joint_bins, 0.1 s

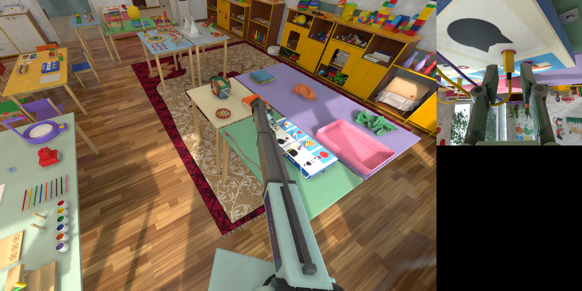R joints -9 79 280 276 -43 -83 98, 1057 -1 84, 9 -67 -73, 99 13 0, 28. Torso joints 696. Base. Camera 31 187 944, 64 15 -75, 22 -98 0

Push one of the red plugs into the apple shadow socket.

128 132 127 127 134 126 129 75 128 128 128 128
